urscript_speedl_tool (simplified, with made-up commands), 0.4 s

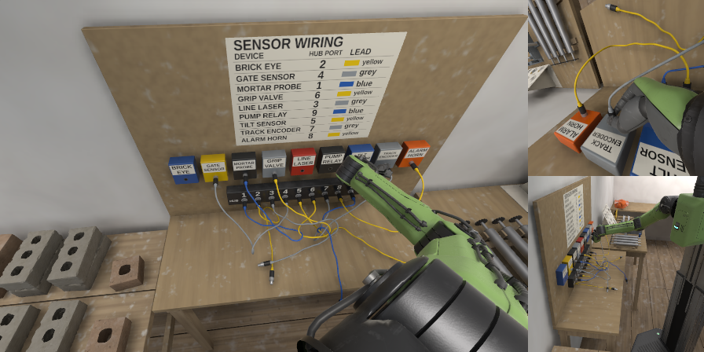R 405 563 583, 70 0 71, 17 97 -17, 0, tips 20 39 123, 16 62 126, 7 45 62, -10 43 55. Base. Head -34 46. Camera 1625, 0 72 70, 100 0 0

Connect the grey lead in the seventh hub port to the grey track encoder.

speedl(in_tool([0.007, 0.011, -0.001, 0.01, 0.00, 0.00]), a=5)
rq_move(255)
set_thumb([0.000, 0.000, 0.000])
set_index([0.000, 0.000, 0.000])
set_middle([0.000, 0.000, 0.000])
set_ring([0.000, 0.000, 0.000])
set_base([0.001, 0.000, 0.003])
set_head([0.00, 0.00])
